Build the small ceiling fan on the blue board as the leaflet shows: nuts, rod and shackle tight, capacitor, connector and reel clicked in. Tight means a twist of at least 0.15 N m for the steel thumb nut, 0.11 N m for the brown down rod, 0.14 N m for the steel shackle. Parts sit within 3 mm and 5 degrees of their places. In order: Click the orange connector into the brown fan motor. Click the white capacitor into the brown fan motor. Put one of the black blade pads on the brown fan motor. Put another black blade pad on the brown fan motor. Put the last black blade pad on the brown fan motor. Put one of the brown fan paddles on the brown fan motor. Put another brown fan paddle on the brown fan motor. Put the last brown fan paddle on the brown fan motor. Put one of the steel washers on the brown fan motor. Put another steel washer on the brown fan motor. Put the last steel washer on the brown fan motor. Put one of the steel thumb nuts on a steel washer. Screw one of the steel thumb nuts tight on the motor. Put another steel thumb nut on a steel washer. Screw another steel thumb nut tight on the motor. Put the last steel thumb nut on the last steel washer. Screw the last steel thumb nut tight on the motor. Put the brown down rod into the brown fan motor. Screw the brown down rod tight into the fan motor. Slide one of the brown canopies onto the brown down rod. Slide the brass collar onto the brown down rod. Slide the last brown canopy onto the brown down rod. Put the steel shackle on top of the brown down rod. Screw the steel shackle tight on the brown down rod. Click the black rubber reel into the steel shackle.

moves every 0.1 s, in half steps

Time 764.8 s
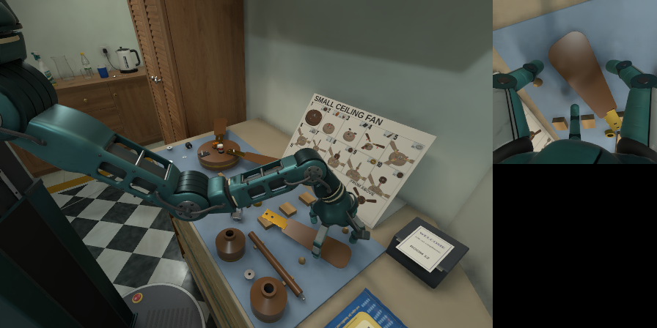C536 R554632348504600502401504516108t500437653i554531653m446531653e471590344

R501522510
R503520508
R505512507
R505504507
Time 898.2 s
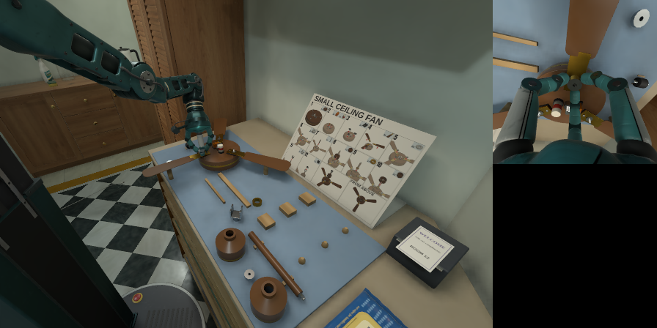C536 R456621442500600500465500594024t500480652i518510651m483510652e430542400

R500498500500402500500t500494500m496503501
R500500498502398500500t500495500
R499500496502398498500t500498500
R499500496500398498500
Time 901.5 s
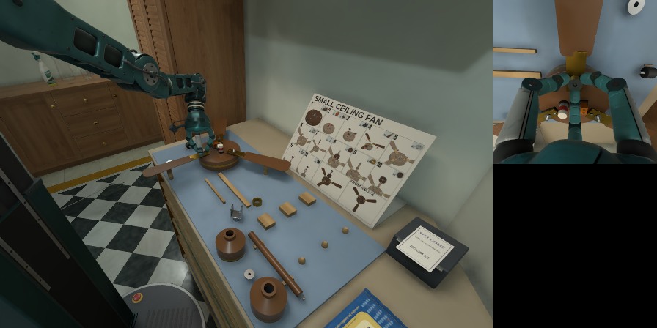C536 R456621441500600500489500599022t500481652i517510652m484509652e432539402

R498498500500450500500t500498499i502501499m499501499
R498500502500418500500t500497499i503502500m498501499
R500500500500402498500i502501501
R500500498502398498500t500499500
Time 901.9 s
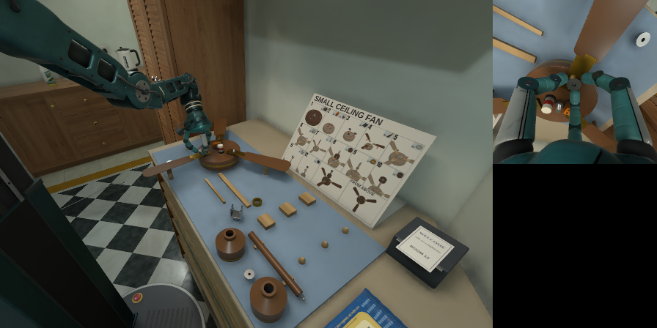C536 R456621442499600500441500581027t500478651i519511651m482510651e426549395

R500500498502396498500t500499501i501501501m498501501
R500500498500398500500t500499501
R500500498500400500500t500498501i501501500m498501501
R500500498500406498500
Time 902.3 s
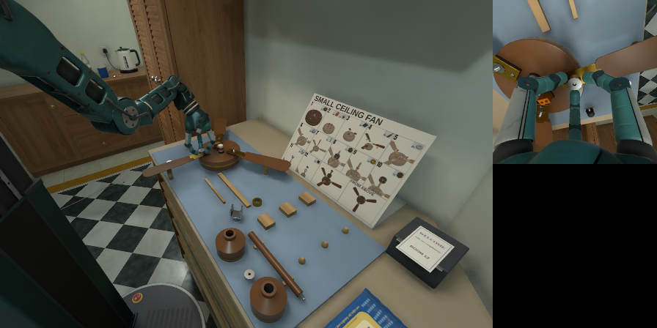C536 R456620442499600500402499518030t500477652i520512652m480511652e421560382

R502500498500440498500i501501500
hold
R500502500502496500500m499501500
hold
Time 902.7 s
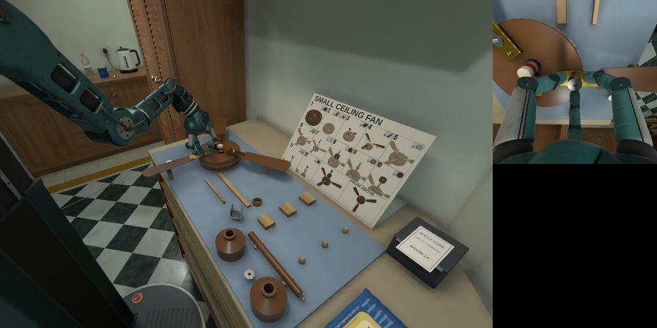C536 R456620442500600500400500491031t500476652i521512652m479512652e420563377

hold
R500500500500504500500t500502500i498499500m502499500
Rt500504500i497498500m503498500
R500500500500504500500t500504500
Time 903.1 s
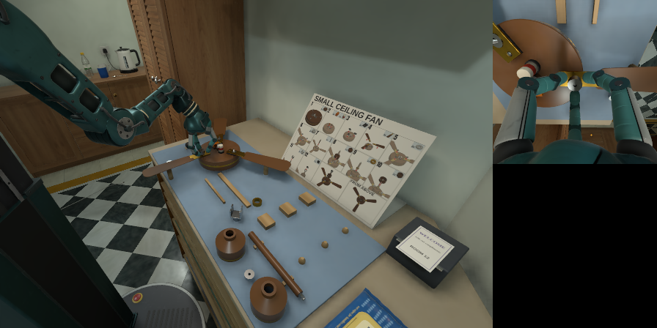C536 R456621442500600500400500493030t500477652i520512652m480512652e420563377

R500500500500506500500t500504500i497498500m503498500
R500500500500510500500t500504500i496498500m503498500
R498500500500518500500m503498500
R498502500500550502500t500501500i499500500m500500501
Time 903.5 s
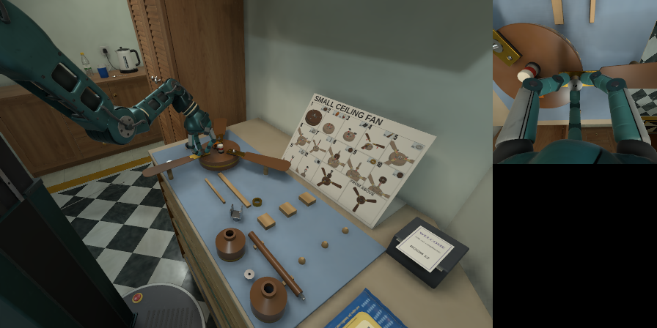C536 R456621442500600500400500501022t500481653i517510652m483510652e420562378

R498502500500582502500t500509495i489494494m510494494
R500500502500598500500t500518491i480488487m521488487
R500500502498600500500t500521488i476486483m525486483
R500498502498600500500t500521488i475486483m525485483
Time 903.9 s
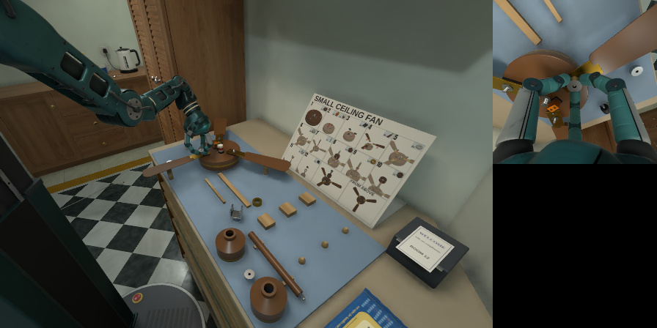C536 R456621441500600501422500562018t500483652i515508651m485509651e424554389

R500498502500600500500t500522488i475485483m526485482
R502496502500600500500i474485482
R502496502500594502500m526484481
R502496500500560502500
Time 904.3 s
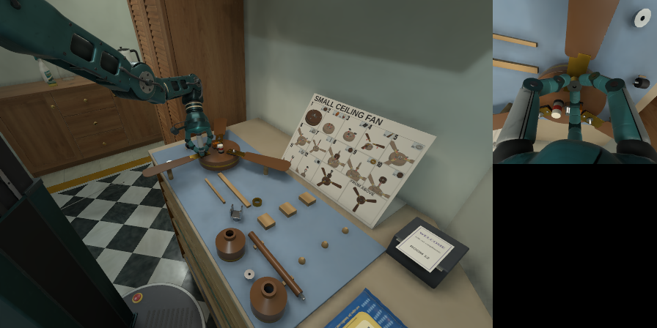C536 R456621441501600500482500598017t500483651i514508651m485509651e431541400

hold
R502496500500504500500
hold
hold
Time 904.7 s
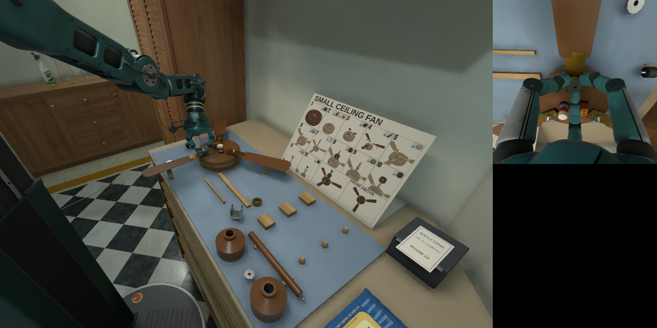C536 R456621441501600500492500600017t500484651i514508651m485509651e432539402

R502496500500498502500t500517492i480488488m521488487
R502496500500496502500t500506498i493496497m508495497
R502496500500492500500t500499500i501500500m499500500
R500496500500482500500
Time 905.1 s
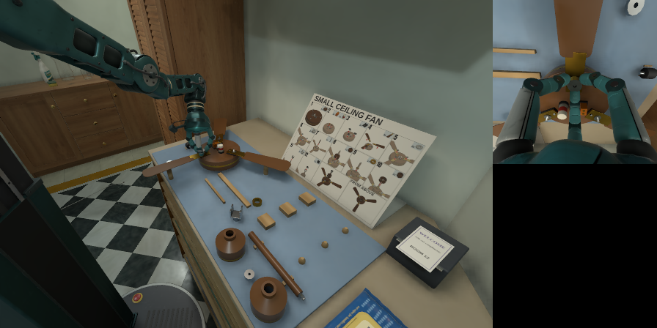C536 R456621442500600500489500599020t500482652i516509652m484509652e432539402

R500498502502450500500t500499499i501500499m498501499
R500500500502418500500t500499499i501501499
R500500500500400500500t500498499i502501499m497502500
R498500498500398498500m498501500
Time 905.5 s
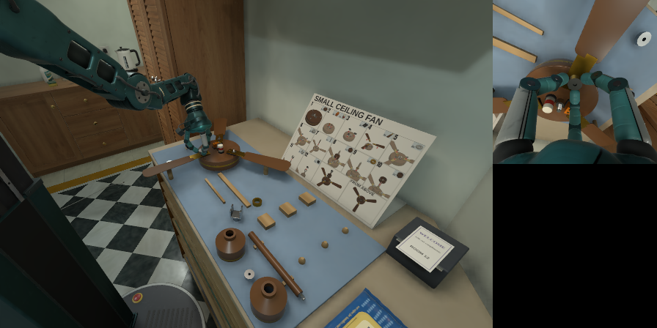C536 R456620442499600501449499586024t500480652i517510651m482510651e426549394

R498500498500398498500
R500502498500398498500
R500500498500398500500t500498501i501501501m499501501
R499500496500406500500i502501501m498501501
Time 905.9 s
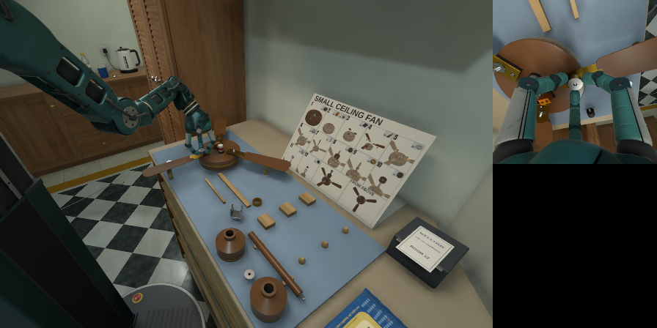C536 R456620442500600500402500518027t500478651i519511651m481511651e421560382

R500500498500440498500t500498501i502501501
Ri502501501
Rt500499500
Rt500499500
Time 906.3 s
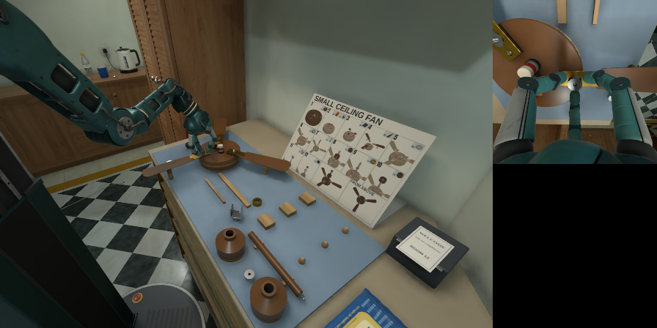C536 R456620442501600500400501492031t500476652i521512652m479512652e420563377

hold
hold
R500500498500502502500t500505500i496498500m503498500
R500500498500504502500
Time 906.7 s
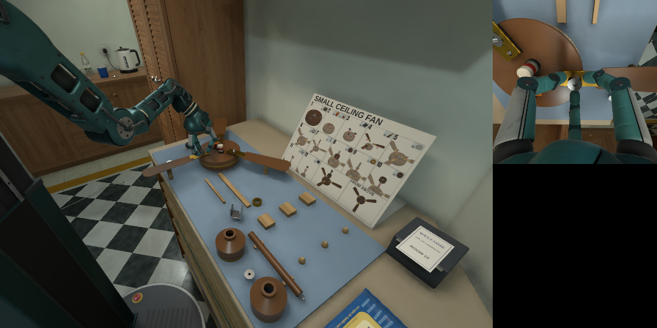C536 R456620442500600500400500492030t500476652i520512652m480512652e420563377

R500500500500504500500t500505500i496498500
R500500502500506500500t500505500i496498500m503498500
R500500502500508500500m503498500
R500502500500518500500t500499500i500500501m503498501
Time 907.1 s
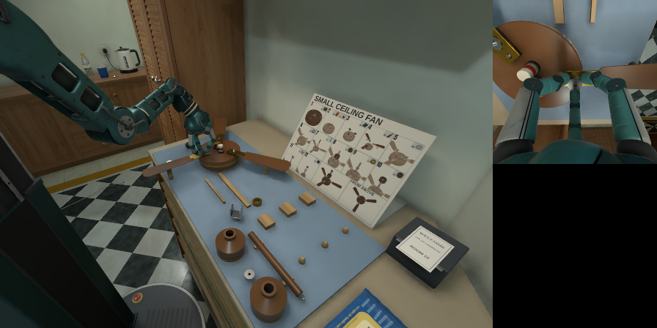C536 R456620442500600500400500497022t500482653i517510653m483510652e420562378

R498502500500550500500t500508496i489494494m509495495
R498502500500582500500t500515493i481489489m517491490
R500502500500596500500t500513494i487492492m512493492
R502500500500598500500t500514494i487492493m513493493
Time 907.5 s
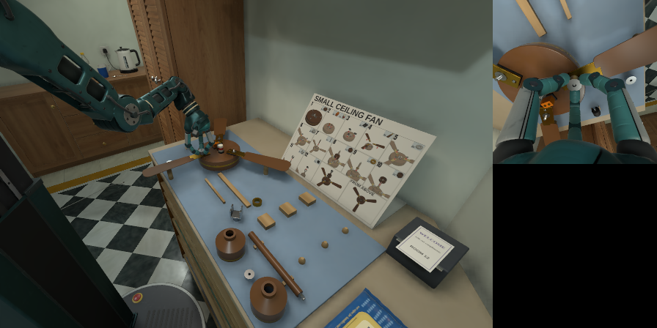C536 R456621442500600501411500546018t500482652i515508652m485509651e422556386

R502500500500600500500t500515493i485491492m514491492
R502500500498602500500t500517491i482489489m517490489
R502498500498600502500t500516492i484491491m515491491
R502498500500594502500t500513494i487492493m513492493
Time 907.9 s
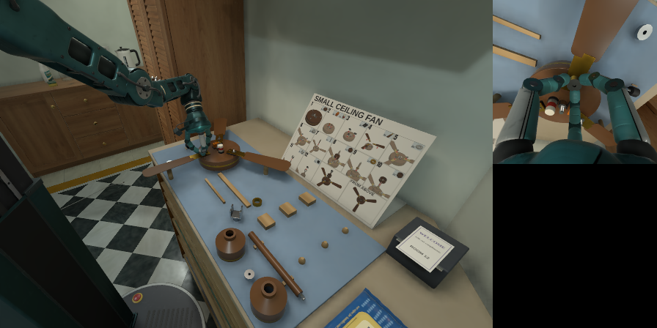C536 R456621442500600500465500594018t500482652i514508651m485509651e429544399

R500498498500560500500t500514493i487492492m513492492
R500498498i486491492m513491492
R500498498500504500500i485491491m515491491
Rt500517491i483489489m517489489
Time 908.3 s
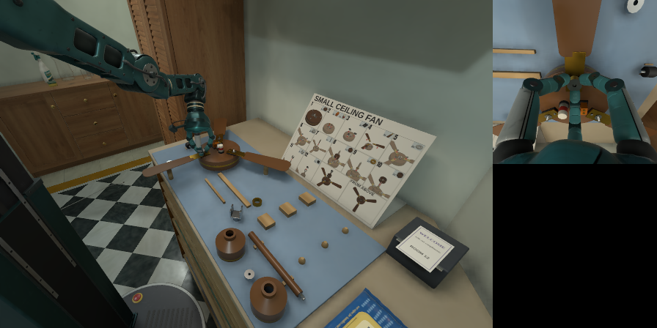C536 R456621442500600500491500600018t500482652i515508652m485509651e433539402

Rt500519490i480488487m520487487
Rt500515493i484490491m516490491
R500498498500498500500t500505498i494497497m506496497
R500498498500496500500t500499500i501500500m499500500
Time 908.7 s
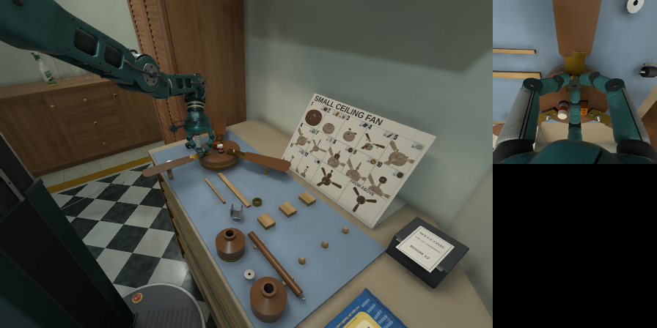C536 R456621442500600500491500600019t500482652i515509652m484509652e433538402

R500498498500492500500t500499500i501501500m499501500
R500498498500482500500t500498500i501501500m498501500
R500498500500450500500t500498500i502501500m498501500
R500500500502418500500t500496500i503502500m497502500
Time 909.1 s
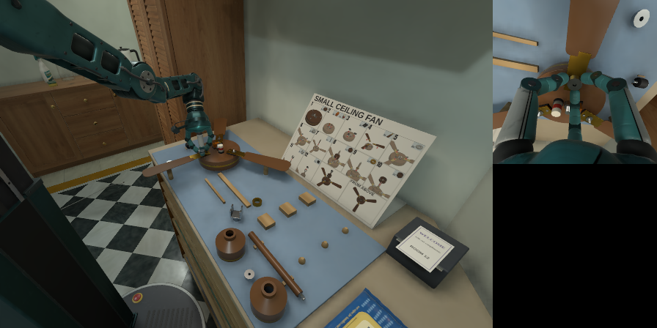C536 R456621442500600500465500594025t500479652i518510652m482510652e430542400

R500500500502402500500m498501500
R500500498500398500500
R498500498500398498500t500499500i502501500m499501500
R498500498500398498500t500499500
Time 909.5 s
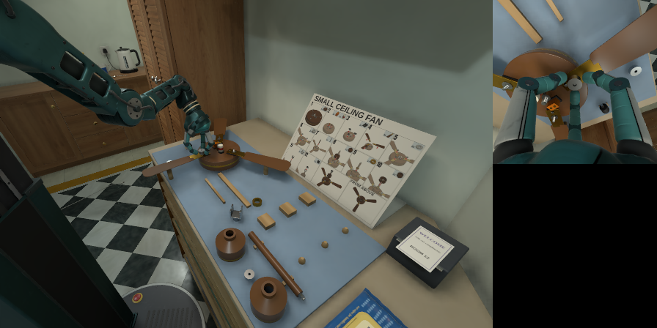C536 R456621442499600500415499553030t500476653i520511652m480511652e423555388

R500500500500398498500
R500500500500406500500m499501501
R500500498500440500500
hold
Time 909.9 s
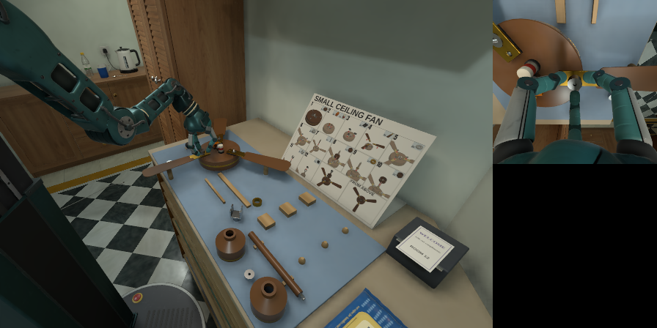C536 R456620442500600500400500493032t500476653i521512652m479512653e420562377

hold
hold
hold
hold
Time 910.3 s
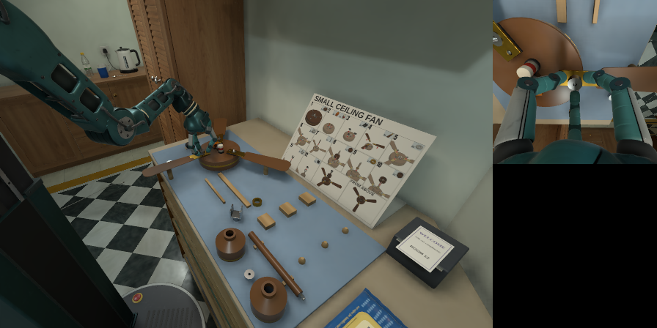C536 R456620442500600500400500492032t500476653i521512652m478512653e420563377

R500500498500502500500t500505500i496498500m505497500
R500500498500504500500
R500500500500504500500t500505500i496498500m505497500
R500500502500506500500t500504500i496498500m504498500
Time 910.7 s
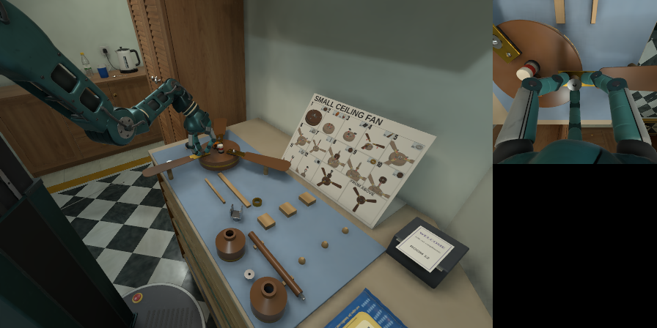C536 R456620442500600500400500494023t500481653i517510652m483510653e420562377

R500500500500508500500t500504498i496498498m506497497
R500502500500518500500t500509495i489494494m513493493
R500502500500550500500t500513493i484491490m518490489
R500502500500582500500t500513494
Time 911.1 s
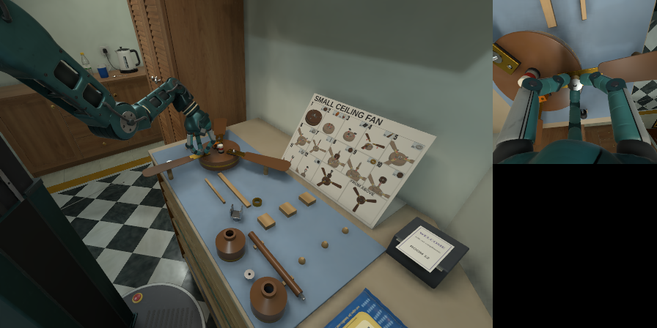C536 R456621442500600500401500513019t500482652i515509651m485509652e420561381

R500500500500596500500t500515493i482490490m520489488
R500500500500600500500t500516492i481489488m520488487
R498500500500600500500t500518491i478487486m523487485
R498500500500602502500t500520489i475485483m525485483
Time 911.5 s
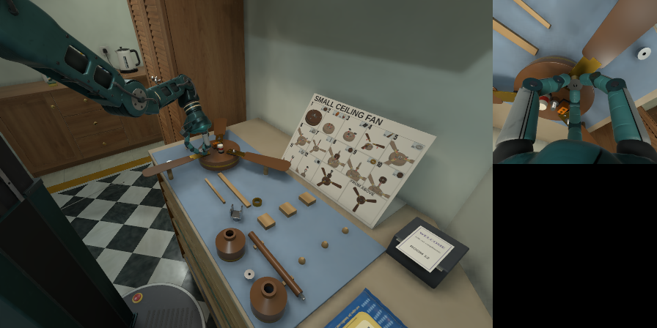C536 R457621442501600501441500581018t500483651i515509651m486508651e425551393

R498500500500602502500t500522487i474485481m526485481
R498498500498594502500t500521488
R498498500498562500500
Ri475485482m528484480
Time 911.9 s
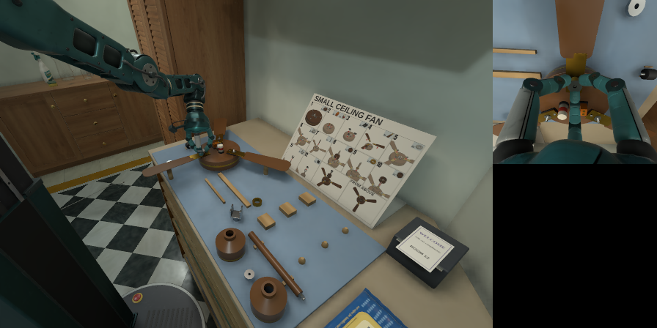C536 R456621441501600499491501600017t500484651i514508650m484509652e432539402

hold
R502498502502502502500
hold
hold
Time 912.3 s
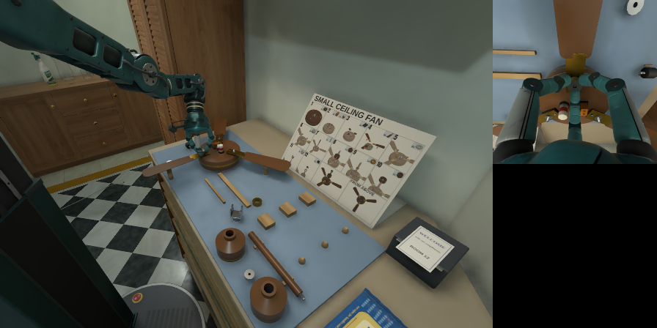C536 R456621441500600500491500600017t500484651i514508650m484509652e433538402

Rt500515492i481489488m523487486
Rt500505498i493496497m508495497
Rt500499500i501500500m499500500
Rt500499500
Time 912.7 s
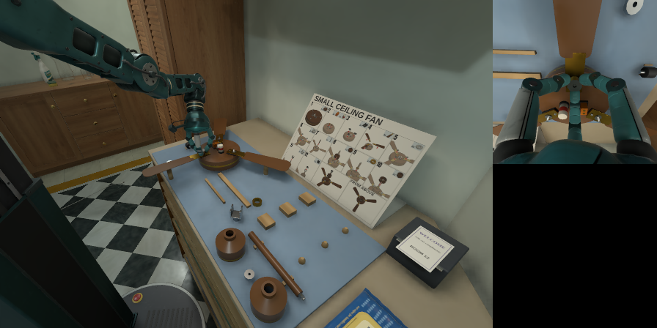C536 R456621441500600500491500600020t500483651i515509651m483510652e433538402

Rt500499499i501501499m499501499
Rt500499499i501501499m498501500
Rt500498499i502501499m497502500
Rt500498500i502501500m496502501
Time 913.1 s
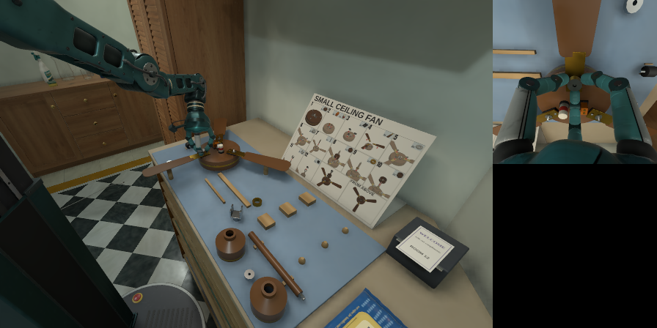C536 R456621442500600500492500600024t500480651i517510650m482510651e433538402

Rm496502501
Ri500500501m497502500
Ri499500500
hold
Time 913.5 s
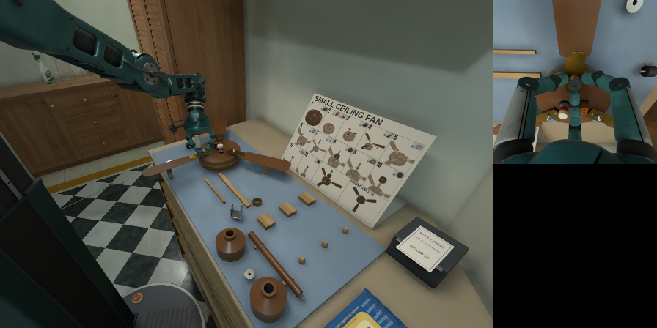C536 R456621442500600500492500600028t500479651i518510651m478513652e433538402

Rt500498501i501501501m499500501
R500500500500498500500t500497501i503501501
R500498500500490500500t500497501
R500494500500480500500t500498501i502501501
R500490498500462500500i502501501
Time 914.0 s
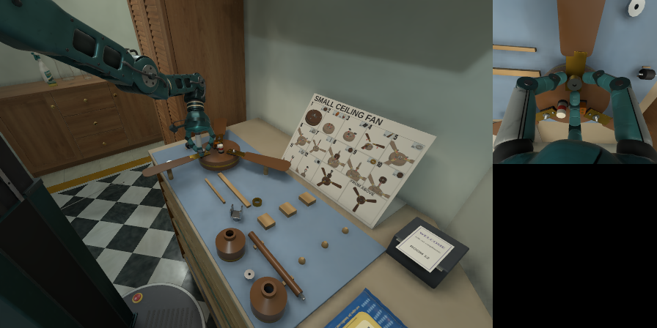C536 R456620442500600500485500599032t500476652i520512652m478513653e432540401

R500486498500446500500
R498482500500432500500t500499500
R496480501500424500500
R488480500500424498500
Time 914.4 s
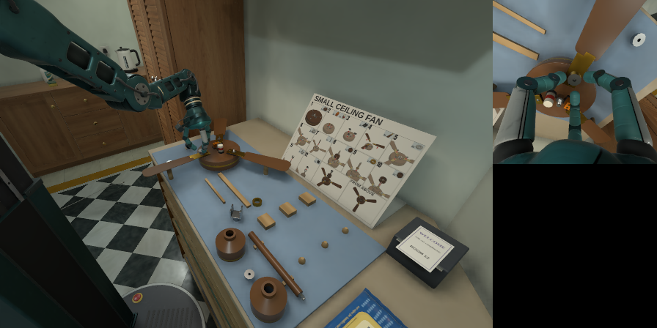C536 R456617442499600500441500581034t500475652i522512652m478513653e426550394

R476482501500428498500
R450494507500440500500
R425508513500452500500
R403528514500462500500
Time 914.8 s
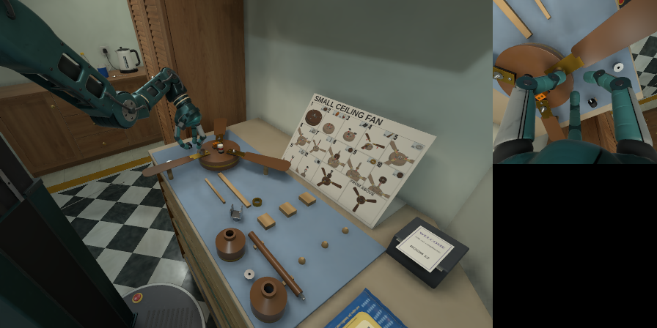C536 R446615443500600500412500547034t500474652i522512652m478513653e418557387

R393544513500472500500
R398554508500480500500
R413554502500486500500
R439542497502490502500
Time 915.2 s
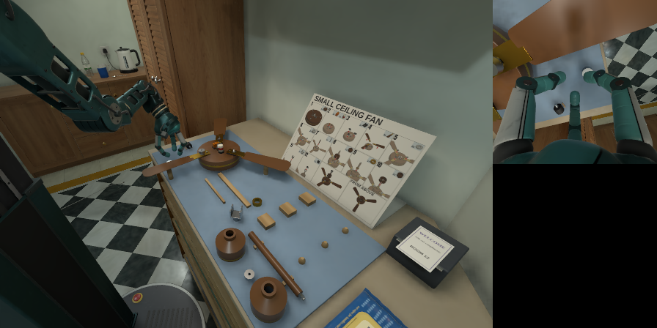C536 R425626445501600499405501531034t500474652i522512652m478513653e408558386

R463526497502494502500
R486512498
hold
R500500500
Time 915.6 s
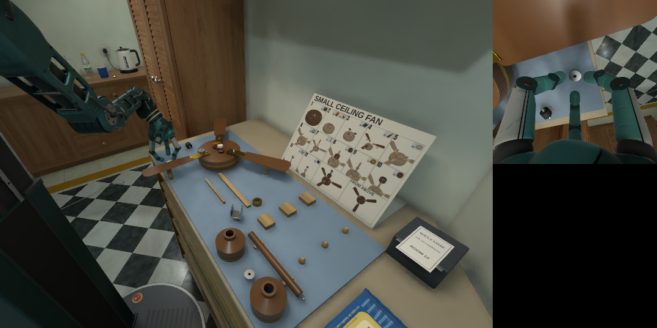C536 R420629445500600500404500529034t500474652i522512652m478513653e406559385

hold
hold
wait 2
R500510500
R500520500
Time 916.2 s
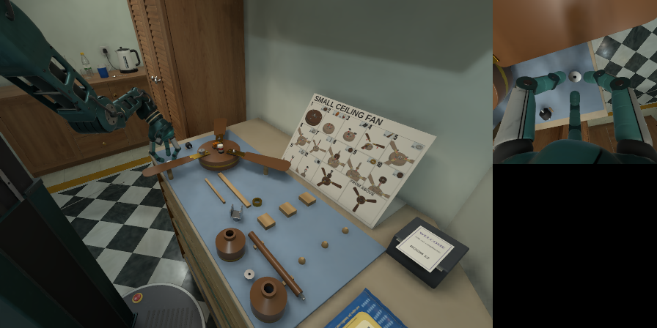C536 R420631445500600500404500529034t500474652i522512652m478513653e406559385

R500528500
R500530500
R500524500
R500514500
